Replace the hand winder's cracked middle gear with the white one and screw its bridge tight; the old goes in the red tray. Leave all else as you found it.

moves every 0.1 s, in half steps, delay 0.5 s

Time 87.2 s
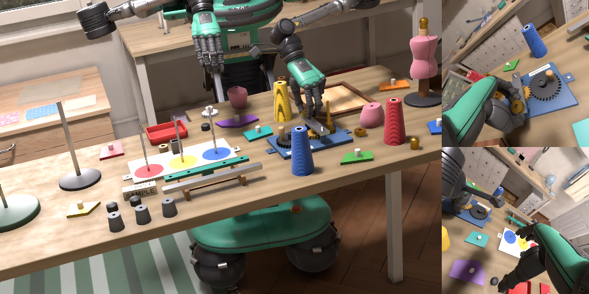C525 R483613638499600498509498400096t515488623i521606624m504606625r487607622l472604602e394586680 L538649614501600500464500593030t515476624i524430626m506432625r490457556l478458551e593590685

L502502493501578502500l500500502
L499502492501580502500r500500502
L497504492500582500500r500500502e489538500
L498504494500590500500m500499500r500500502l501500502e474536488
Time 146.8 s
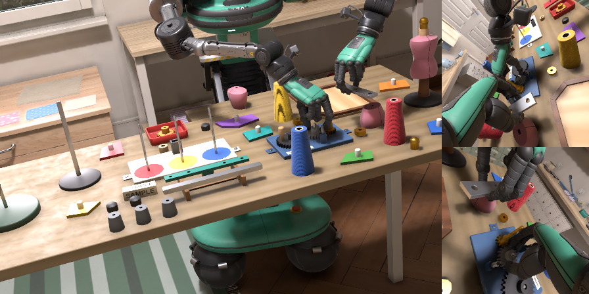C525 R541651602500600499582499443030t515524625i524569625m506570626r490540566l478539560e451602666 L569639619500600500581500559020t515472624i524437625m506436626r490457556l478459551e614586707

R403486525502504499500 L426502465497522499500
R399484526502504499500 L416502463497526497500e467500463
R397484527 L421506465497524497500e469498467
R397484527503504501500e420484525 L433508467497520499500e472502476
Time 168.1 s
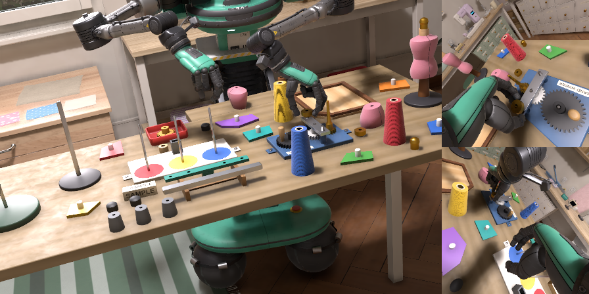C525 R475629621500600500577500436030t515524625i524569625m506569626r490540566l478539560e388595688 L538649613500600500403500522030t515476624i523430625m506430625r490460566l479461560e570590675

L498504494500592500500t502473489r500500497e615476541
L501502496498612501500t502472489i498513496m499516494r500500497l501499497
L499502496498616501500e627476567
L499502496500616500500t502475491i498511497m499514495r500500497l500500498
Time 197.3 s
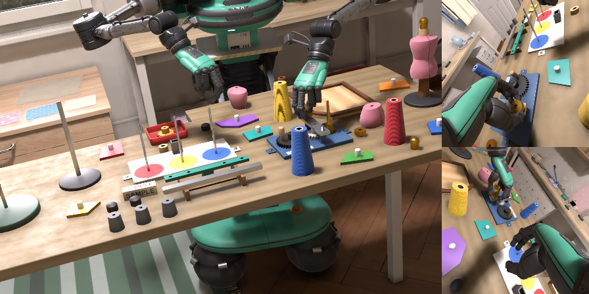C525 R475629621500600500577500436030t515524625i524569625m506569626r490540566l478539560e388595688 L538650614500600500565500576021t516471624i523435625m505434625r490459557l478458552e603590693

L496504489500602500500
L495506487500588500500t499483495
L495506487499552498500t498482494i498509497m500509497
L496504489499518498500t498480493i498510497m500510496
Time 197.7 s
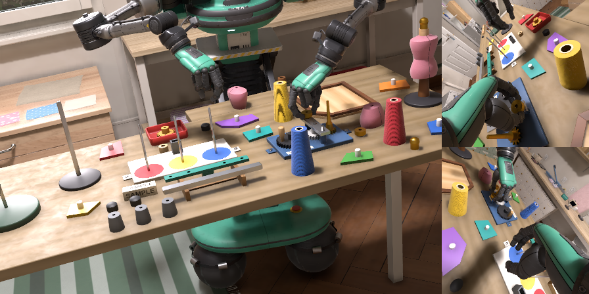C525 R475629621500600500577500436030t515524625i524569625m506569626r490540566l478539560e388595688 L539650614500600500598500522021t516471624i524435625m506434625r490458556l478458551e595594687

hold
Lt498479493i498510497
Lt498485495i498507498m500507497
L496504489501494497500t499496499i499502499m500502499
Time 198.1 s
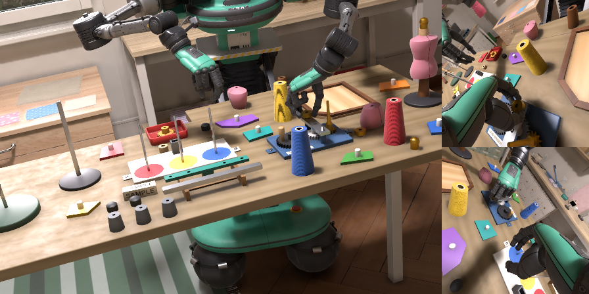C525 R475629621500600500577500436030t515524625i524569625m506569626r490540566l478539560e388595688 L538650613499600500587501451021t518471624i525435625m506434625r490457556l478458551e569593675

L496504489501480497500t500501500i500499500m500499500
L497504492504448499500t500501500i500499500m500499500e621510541
L499504496504416499500t500501500i500499500m500498500e657510562
L501504502504396499500t500501500i500498500m500497500
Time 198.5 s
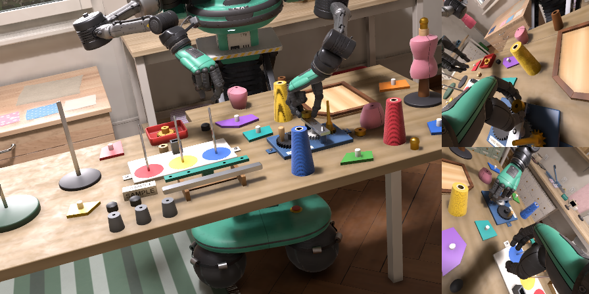C525 R475629621500600500577500436030t515524625i524569625m506569626r490540566l478539560e388595688 L538650613498600499583501445021t518470624i525435625m506435625r490457556l478458551e565593674

L499502503502388499500t501502500i500497500m500496500
L496502501501394502500e612486578
L496504501501406502500t499502500r500501502l500501501
L497504499501416502500r500502504l500501504
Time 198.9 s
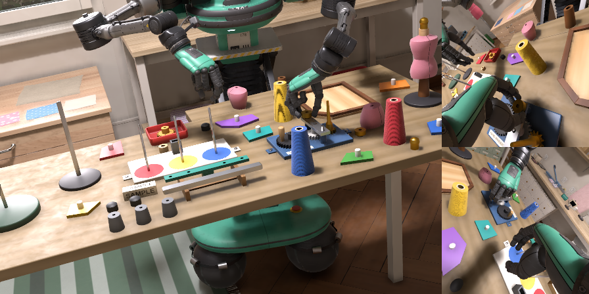C525 R474629621500600500577500436030t515524625i524569625m506569626r490540566l478539560e388595688 L538650613500600499592500461025t518473624i525433625m507434625r490457556l478458551e574594677

L497506497500420500500t498501500i499499500l500501503
L497506497502420499500r500503504l501502503
L497504497503416501500r500501505l501502503
L497504497502410499500t499501500l501501503
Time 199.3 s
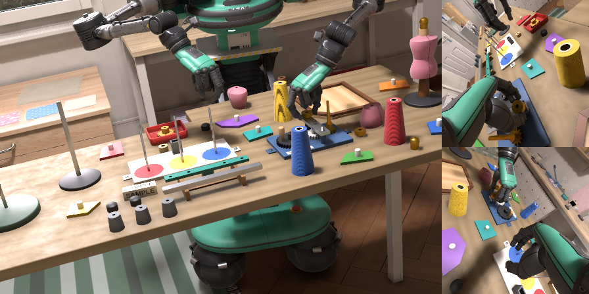C525 R475629621500600500577500436030t515524625i524569625m506569626r490540566l478539560e388595688 L538650613500600500593500536030t518475624i525430625m507430625r490457556l478458551e597594689

L497504497502406499500r500499503
L498502494500398500500r500500502l500500502
L498504494502388499500r500500502
L497504492501384497500
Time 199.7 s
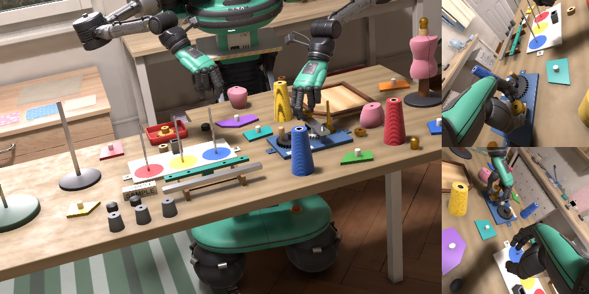C525 R475629621500600500577500436030t515524625i524569625m506569626r490540566l478539560e388595688 L538650614500600500556500583032t516476624i524429625m507429625r490460560l478460555e603589693

L497504492503382497500l500500501e438512463
L498506494504382499500e431512468
L498504494504384499500
L497504497503418497500
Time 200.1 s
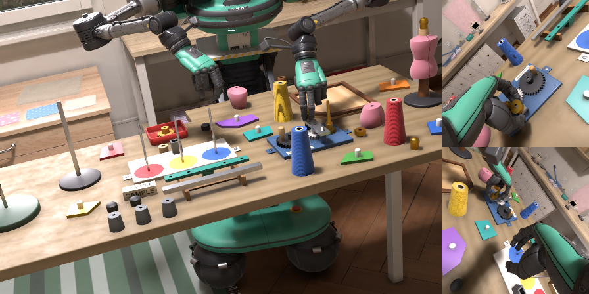C525 R475629621500600500577500436030t515524625i524569625m506569626r490540566l478539560e388595688 L538650614499600500489500599033t515477624i524429625m507429625r490460565l479461558e598591689

L497506499503464497500
L499504496502490499500
hold
Lt500499500i500501500m500501500
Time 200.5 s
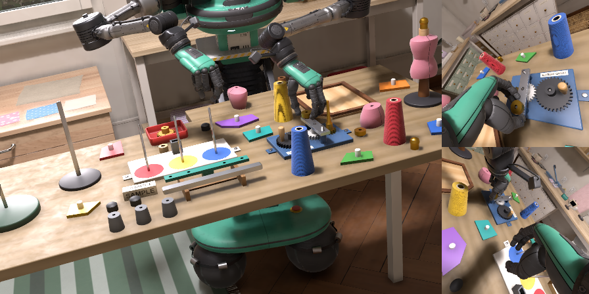C525 R475629621500600500577500436030t515524625i524569625m506569626r490540566l478539560e388595688 L538650613498600499418499557033t515477624i524429625m507429625r490460566l478461559e580595679

L496506495502502499500t500495500i500505500m500504500
hold
L498504494500504500500i500505500m500505500
L498504494500504500500i500501500m500501500
